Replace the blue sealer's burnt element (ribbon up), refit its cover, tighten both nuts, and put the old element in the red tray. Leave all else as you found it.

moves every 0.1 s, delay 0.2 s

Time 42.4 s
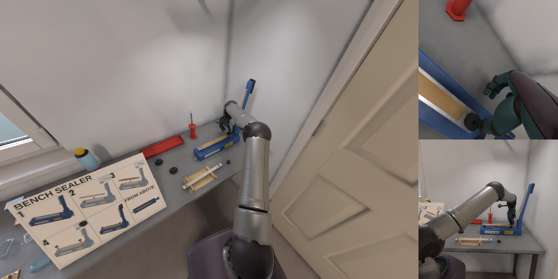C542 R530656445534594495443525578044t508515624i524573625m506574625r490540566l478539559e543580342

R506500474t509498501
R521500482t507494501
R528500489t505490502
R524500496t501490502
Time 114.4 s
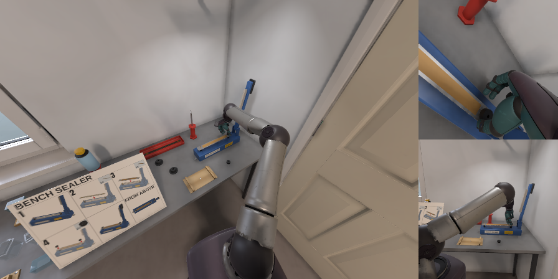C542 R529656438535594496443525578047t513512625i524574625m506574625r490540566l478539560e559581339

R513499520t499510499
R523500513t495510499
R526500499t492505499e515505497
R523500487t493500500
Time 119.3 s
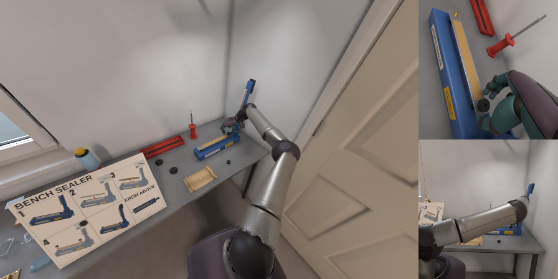C542 R535653436506598516402503521040t515519624i524574625m506574625r490540566l478539560e573599338

hold
R499499499500499500500
R499499499
hold
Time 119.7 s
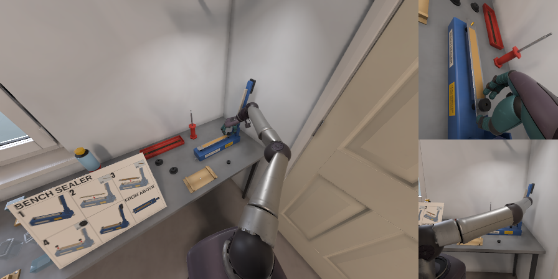C542 R535654435500598517400500504040t515519624i524574625m506574625r490540566l478539560e569603341

hold
Rt500505500i500495500m500495500
hold
Rt500505500i500495500m500495500
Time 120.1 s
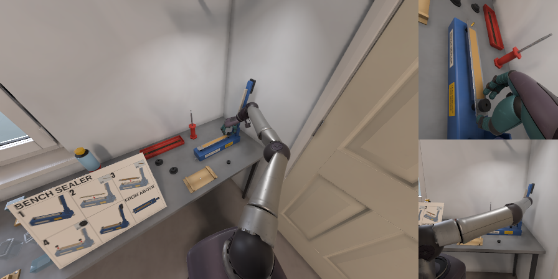C542 R535654435500599517400500503040t515519624i524574625m506574625r490540566l478539560e569603341

Rt500504500i500495500m500495500
Rt500504500i500495500m500495500
Rt500504500i500495500m500495500
Rt500505500i500495500m500494500
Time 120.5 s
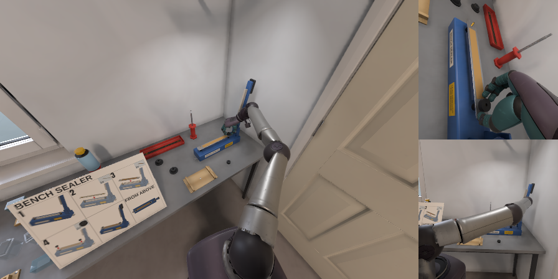C542 R535654435500599517400500504027t515525625i524567625m506567626r490540566l478539560e569603341

Rt499505500i500497500m500494500
Rt500501499m500499499
Rt500509497i499495498m500497497r500500499l501500499
Rt501516495i498492497m500493496r500500497l501500497
Rt502520494i498490497m500491496
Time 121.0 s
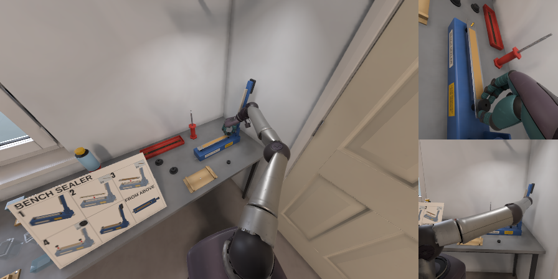C542 R535654435500599517400500504020t515528625i524563626m506562626r490540566l478539560e569603341

R500499499500503500500r500500497l501500497
R499498499500519500500m499491497r500500497l501500497e522492486
R499498499500537500500i499489497
R498498499501551500500r500500497l500500498
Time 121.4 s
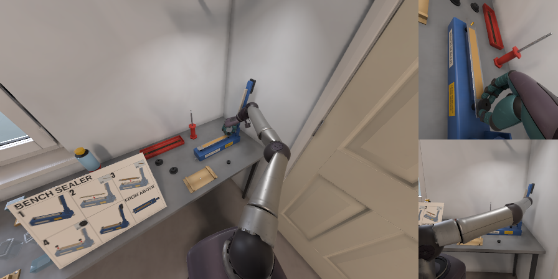C542 R535654435501599517400500506017t515530624i524563626m507562625r490540563l479539556e569603341

R498499499501557500500r500500497l500500498
R498499499501557500500e498440477
R499499499501543501500t503519494r499501498l500501498
R499498499502525501500
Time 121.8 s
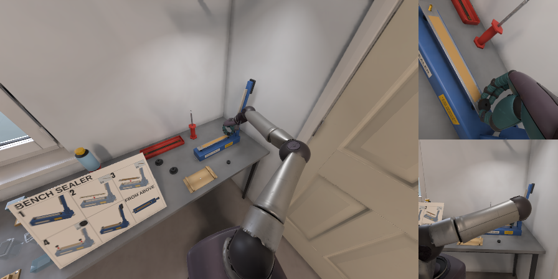C542 R534654436510599513418501557017t514530624i525562626m506561625r491540559l479539554e579593333

hold
Rr500501499l500501499
hold
hold
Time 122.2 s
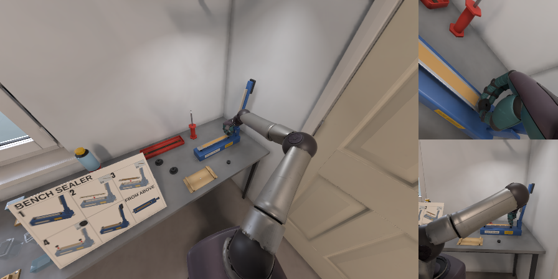C542 R535654435513598511438499579017t513530624i525562626m506561625r490541558l479540552e576581329

R499499500499518499500t506519494r500501499l500501499
R498500500499535499500
R499499500500543499500
R499498500501532500500
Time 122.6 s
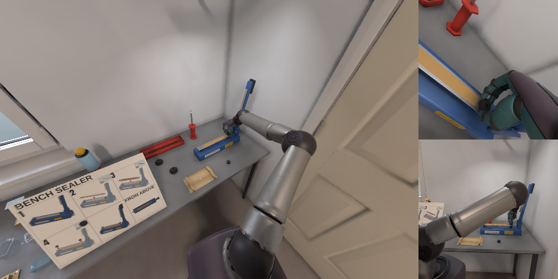C542 R534654435514599509446500584017t514530624i525562626m506561625r490542556l478542551e575579329

hold
hold
R500499499500502500500
hold
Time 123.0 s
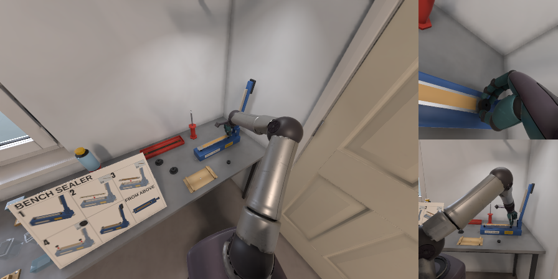C542 R535654436517599504477500597017t514530624i525562626m506561625r490542556l478542551e559566330

R500499499500501500500
R499499499500514500500t507520493i497490496r500501500e481495504
R499499500500532500500
R499499501500544499500
R499498501501536499500
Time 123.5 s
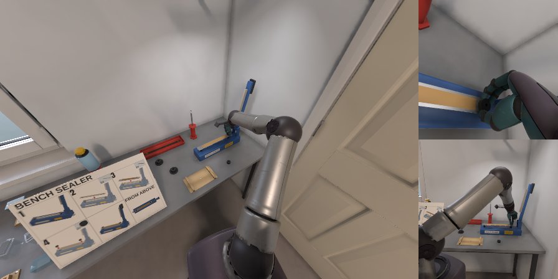C542 R534654436517599504480500598017t514530624i524562625m506561625r490543556l478542551e557566330

hold
hold
Rt509520494
R500498499
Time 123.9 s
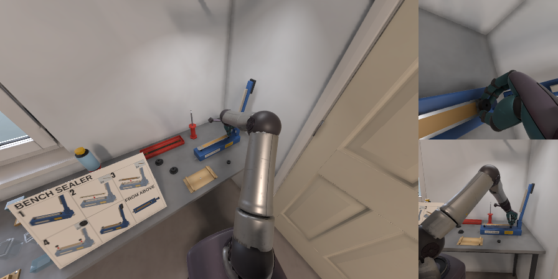C542 R535654436517598497519500598017t513530624i523561625m506561625r490543556l478542551e542563332

Rt509519494i498491497
R500498499t504509498i499496499m500496499
Rt499500500i500501500m500501500
Rt500498500i500502500m500502500
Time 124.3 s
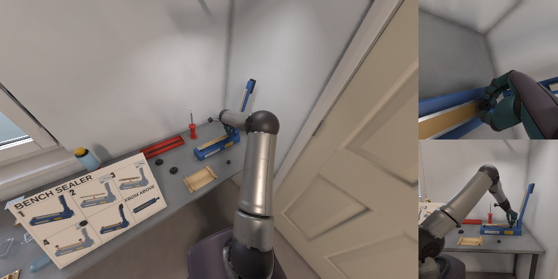C542 R535654436517598497521499598017t513529624i523562625m506561625r490543556l478542551e541563332

Rt500496500i500504500m500504500
Rt502490500i500511500m500512500r500499502l500499502
Rt502491500i500509500m500510500r500497504l500499503
Rt502495500r500497505l501498506
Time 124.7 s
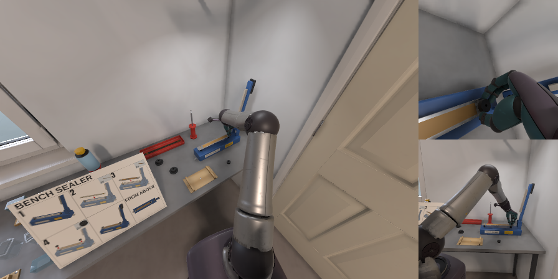C542 R534654436517598497521499598024t513526624i523565625m506565626r490543556l478542551e541563332

Rt501500500i500502500r500499506l500499504
Rr500500504
Rr500501503l500500502
R500500499499488500500m501500500r500500502
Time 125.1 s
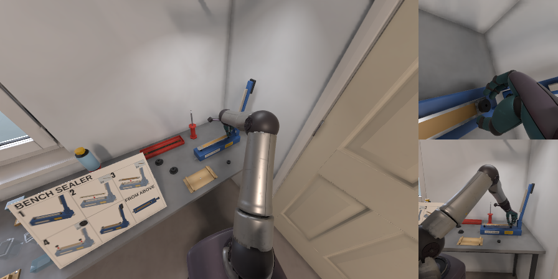C542 R534654436517598497521499598039t515519624i523573625m506574626r490540563l478540556e541563332

R500501498499469500500r500500502
R501501497499453500500l501500501e565515491
R502499497500446501500
R502497498501444501500l500500501
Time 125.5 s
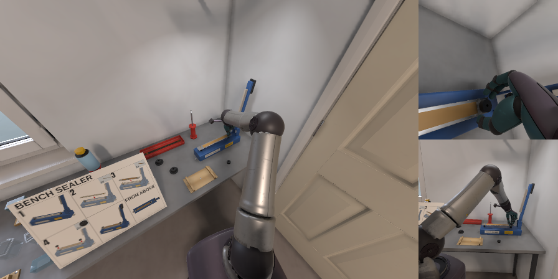C542 R534654435518598499502501600039t515520624i523574625m507574626r490540565l478540558e545563332

R503496499501444501500l500499501
R503496499501444501500
R504496499501442502500
R503497498501441502500e515571519
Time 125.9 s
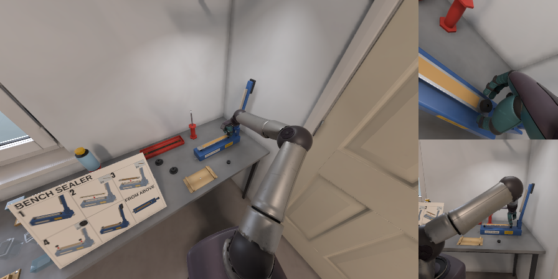C542 R534654435516598509443502582039t515520624i523574625m507574626r490540566l479539559e570575330

R503499498501441502500
R502500498500445501500
R501500498500461501500
R499500497500478501500
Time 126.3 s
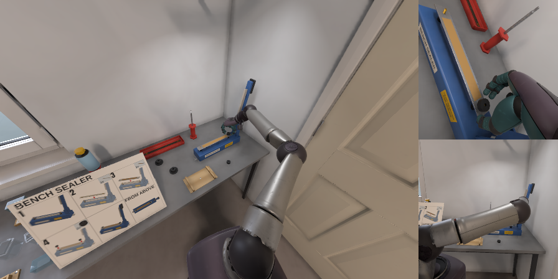C542 R535653436506598517405501530039t515520624i523574625m507574626r490540566l479539559e578597334

hold
R500499498
hold
hold
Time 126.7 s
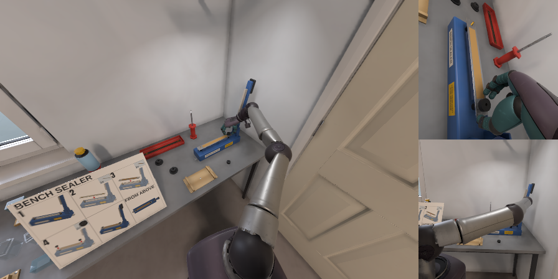C542 R535654435500598518400500504039t515520624i523574625m507574626r490540566l479539559e570604341

hold
Rt500505500i500496500m500494500
hold
Rt500505500i500496500m500494500
Rt500504500i500496500m500494500
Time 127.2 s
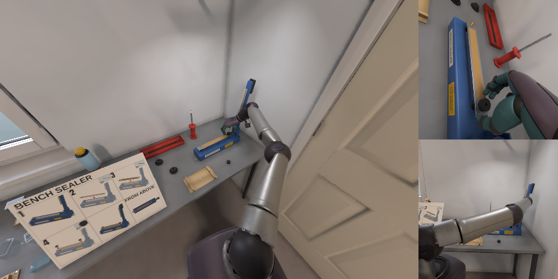C542 R535654435501598518400500504037t515521624i523573625m507573626r490540566l479539559e570604341

Rt500504500i500496500m500494500
Rt500504500i500496500m500494500
Rt500505500i500496500m500494499
Rt500505500i500496500m500499499
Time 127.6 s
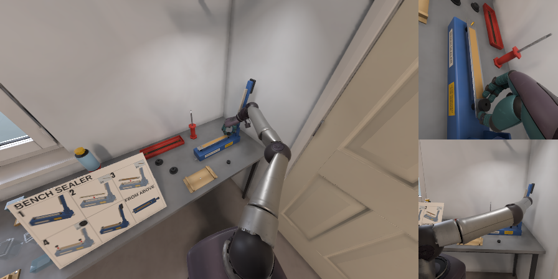C542 R535654435501598518400500504024t515527624i523567625m507564626r490540566l479539559e570604341

Rt500499500i500496500
Rt501505499i500499500m499496499
Rt501513496i499496498m499491497r500500498l500501498
Rt501516495i499494498m499490497r500500497l501500497
R500499499500509500500m500492497l501501497
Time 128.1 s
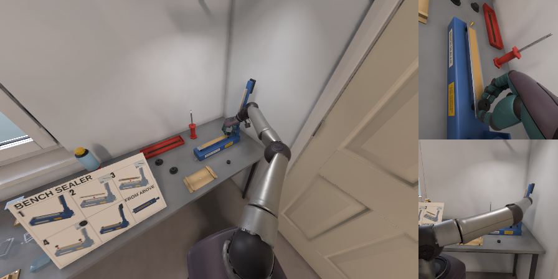C542 R535654435501598518400500504019t515529625i524564626m506562626r490540566l479539559e570604341

R499499499500526500500i499493498m500492497r500500497l501501498
R499499499500542500500i499494498r500500497l500500498
R498499499500552500500t503516495i499493498m499491496l500500498e528460470
R498499499501556500500t505518494m499489495r500500497l500500498
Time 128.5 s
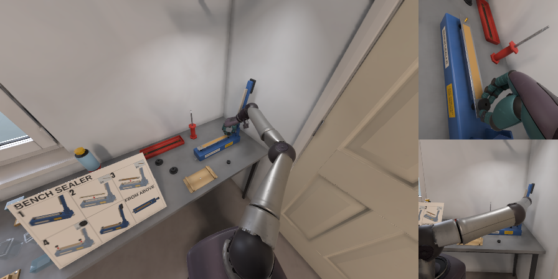C542 R535654435504598517402500519017t513530624i524563625m507562626r490540562l479540556e573602339

R498498500501553501500t508520494i499493498m499487495l500501498
R499498499502538501500t509521494m499488495r500501497l500501498
R500498499l500501498
Rt511521493
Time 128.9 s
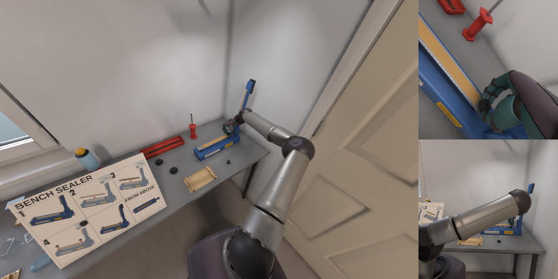C542 R534654436513598512430501571017t510530624i524561624m507562626r491540559l479540553e578587331

Rt512521493i498494498r499501499l500501499
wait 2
Rt513520494i497492498r500501499
R499498499
R498498499
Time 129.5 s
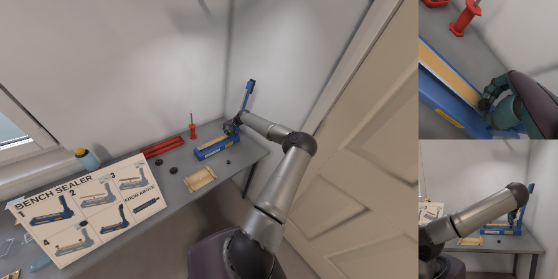C542 R535654435513598511438499578016t510531624i524562625m506562626r490542556l478542551e576581329

Rt514521493
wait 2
R498499499499518500500
R497499500499536500500
R498498500500544499500e438451503
R499498500501534499500
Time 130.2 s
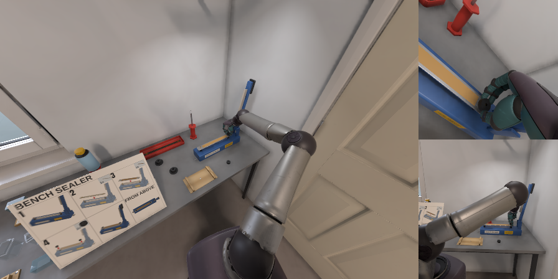C542 R534654435514599509445500584017t511530624i524562625m506561626r490543556l478542551e574580329

hold
hold
hold
hold
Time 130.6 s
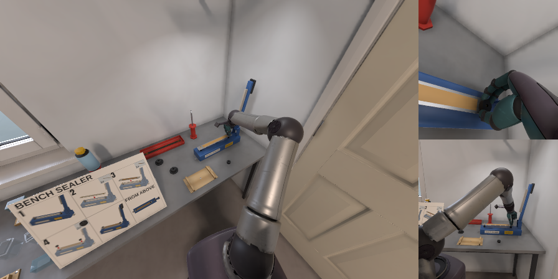C542 R534654435517598504477500597016t514530625i523560625m506562626r490543556l478542551e560567330

Rt510520493i498495498
Rt505509498i499498499m500494498
Rt500499500i500501500m500501500
Rt500497500i500503500m500502500
Rt501496500i500505501m500504500
Rt501490499i500512500m500512499r500498502l500499501
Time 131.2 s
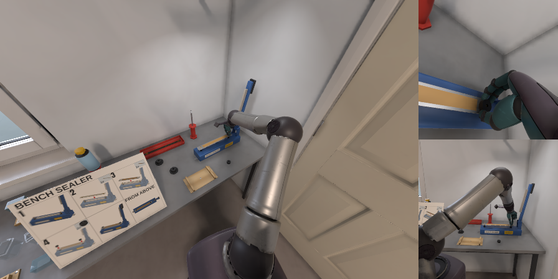C542 R534654435517598504477500597018t513529625i524561624m506563626r490543556l478542551e559566330

R500499499t501492500i500513500m500510499r500499504l501498505
Ri500508500m500506499l500499504
Rt501499500i500502500r500499506l501498504
Rm501499500l501498503
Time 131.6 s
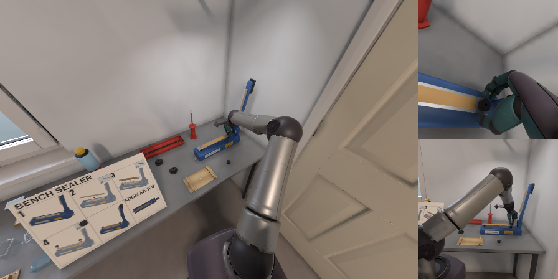C542 R534654435517598504478500598038t514521624i524572625m506574626r490541558l478541553e558566330

Ri500499500r500499505l501499503
R500490499r500500502
R500478497r500500502l500500501
R499473485500497502500l500500501
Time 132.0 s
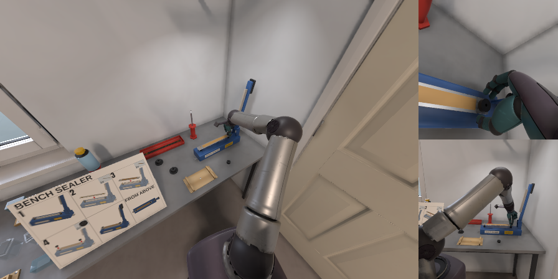C542 R534654435517598504478500598040t515520624i524574625m506574625r490540564l479538558e558566330

R498478468499494503500
R498490451498491504500
R497499442498489505500
R497509438498488506500e532487463
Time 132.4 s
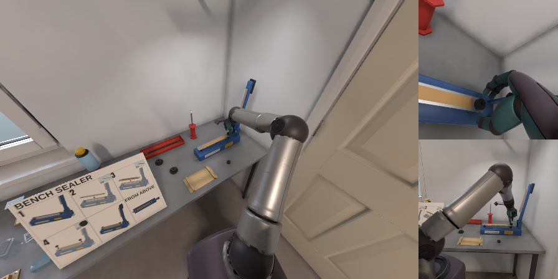C542 R534647432516599504476500597039t515520624i524574625m507574625r490540566l479539559e560562325

R497517438497487506500
R497525441497487506500
R497532445497487506500
R497536450497488506500
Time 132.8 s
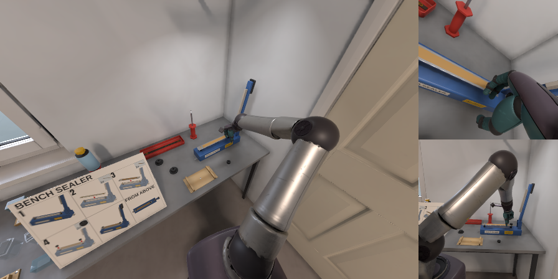C542 R533649413510599504463500593039t515520624i524574625m507574625r490540566l479539559e569556313

R498536455497488506500
R498530464498490505500
R498523472498493504500
R499515482499496502500
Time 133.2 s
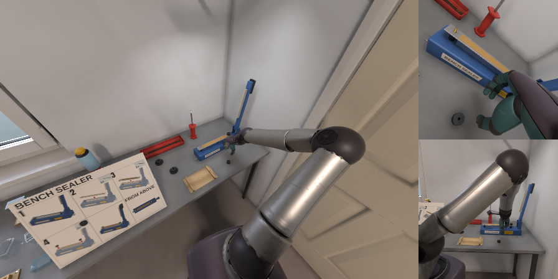C542 R532660396503600501450500587039t515520624i524574625m507574625r490540566l479539559e580559307

hold
hold
hold
hold
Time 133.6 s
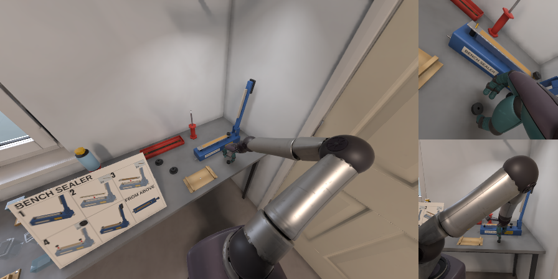C542 R531666389500600500445500583039t515520624i524574625m507574625r490540566l479539559e586563305

hold
hold
hold
R500500499
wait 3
R500508499
R501515499500499500500
R501520499
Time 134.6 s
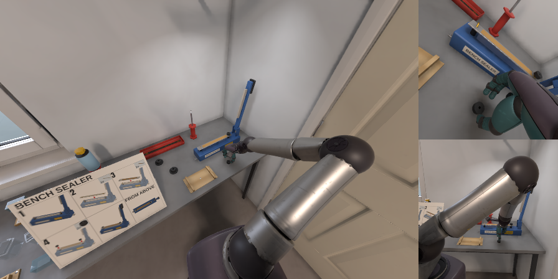C542 R532667388500600500445500583039t515520624i524574625m507574625r490540566l479539559e586564305

R501518499
R500511499
hold
R499501499
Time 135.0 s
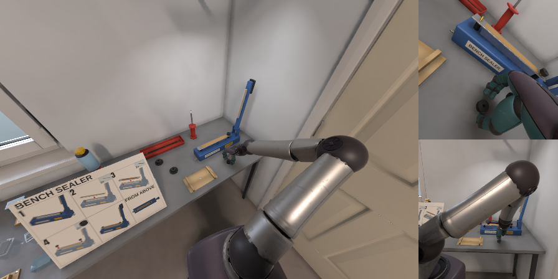C542 R532672388500600500444500583039t515520624i524574625m507574625r490540566l479539559e586566308

hold
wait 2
Rt500505500i500496500m500495500
hold
Ri500496500m500495500
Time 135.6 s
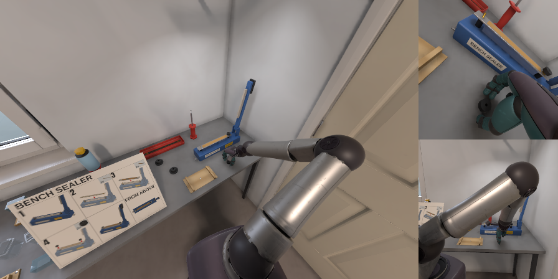C542 R532674388500600500444500583039t515520624i524574625m507574625r490540566l479539559e586566308

Rt500504500i500496500m500495500
Ri500496500m500495500
Rt500504500i500496500m500495500
Rt500504500i500496500m500495500
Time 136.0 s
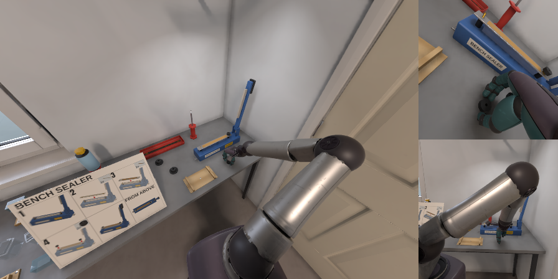C542 R532674388500600500444500583029t515525624i524569625m507567625r490540566l479539559e586566308

Rt500504500i500496500m500495500
Rt499499500i500496500m500500499
Ri500496500m500500499
Ri500496500
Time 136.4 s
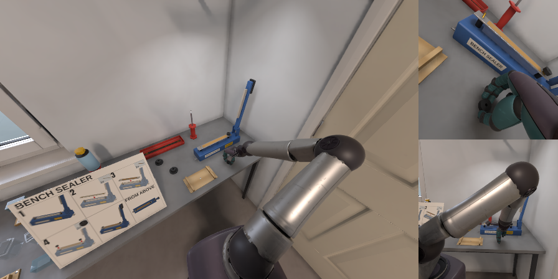C542 R532673388500600500444500583021t516528625i524564625m507563626r490540566l479539559e586566308

Rt500503500i500501500
Rt501508498i499499499m500497499r500500499l500500499
Rr500500497l500500498
R500492499l501500497
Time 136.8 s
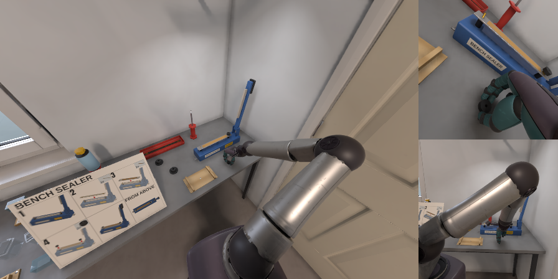C542 R532673388500600500444500583021t515527625i524562625m507563625r490540566l479539559e586566308

R500478499t501506499i500496499m499496499r500500497e504495488
R497462500t501507499r500500497l501501497e503489482
R492449502m499495498r500500497e499484480
R480449506t500509498i499496499r500500497l500500498e489481489
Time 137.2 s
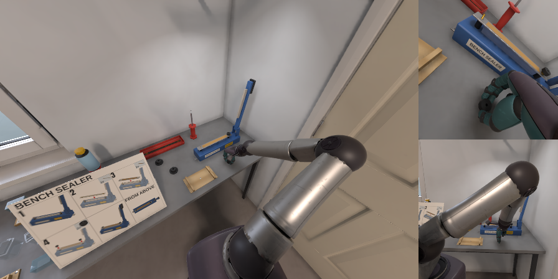C542 R532671388500600500444500583019t515528624i523562625m507563625r490540563l479539557e586566307

R463457512r500500497l500500498e477480505
R448469517500500500500l500501498e466482519
R440478520r500501498l500501498e458484528
R437483521e455488530
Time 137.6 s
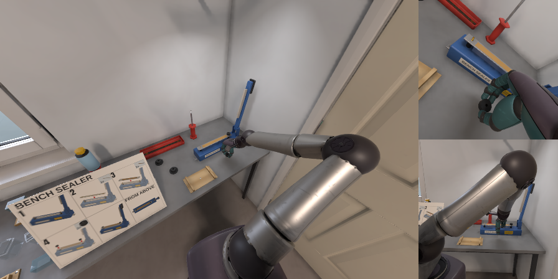C542 R526656390500600500444500583019t515528624i524562625m506562625r490540559l479539554e583560303

R436485521t500510498r500501499l500501499e454491530
R438486520r499501499e456495528
R443487518i499495499l500501499e460497525
R454489515m500495498r500501499e468499520
